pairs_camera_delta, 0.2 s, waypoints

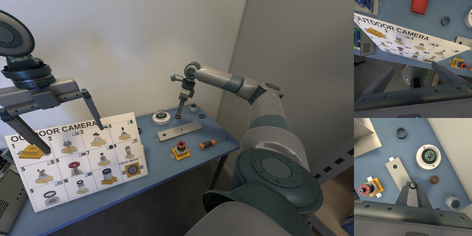R 14 -42 740, -25 74 63, 22 -59 78, 24. L -314 56 366, 0 80 60, 72 -42 56, 128. Base. Camera 554, 0 -80 -60

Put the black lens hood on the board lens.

R: position x=+3 y=+44 z=-56 rotation rx=-0.6 ry=-10.0 rz=-7.5 grip=-5 | L: position x=+0 y=+0 z=+0 | base forward=+0 left=+0 turn_left=+0.0
